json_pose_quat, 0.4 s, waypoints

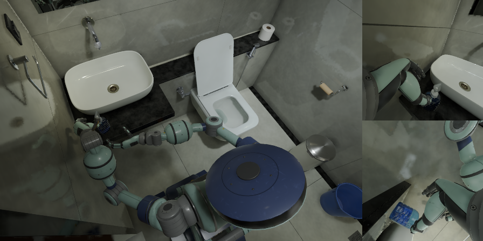R 559 305 73, 89 43 -13, -44 90 -1, 90, tips 15 -6 124, 21 97 127, 4 100 125, -12 100 122. L 608 388 200, 52 -40 -75, -61 -79 0, 54, tips 15 -12 124, 24 -81 125, 6 -81 125, -10 -40 66. Camera 17 265 1094, 40 -27 -87, -46 -88 6
{"right": {"position": [0.559, 0.305, 0.073], "rotation": [0.645, -0.173, 0.730, 0.145], "gripper": 0.090, "thumb": [0.015, -0.006, 0.124], "index": [0.021, 0.097, 0.127], "middle": [0.004, 0.100, 0.125], "ring": [-0.012, 0.100, 0.122]}, "left": {"position": [0.608, 0.388, 0.200], "rotation": [0.113, 0.886, -0.303, 0.333], "gripper": 0.054, "thumb": [0.015, -0.012, 0.124], "index": [0.024, -0.081, 0.125], "middle": [0.006, -0.081, 0.125], "ring": [-0.010, -0.040, 0.066]}}

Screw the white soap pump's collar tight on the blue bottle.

{"done": true}
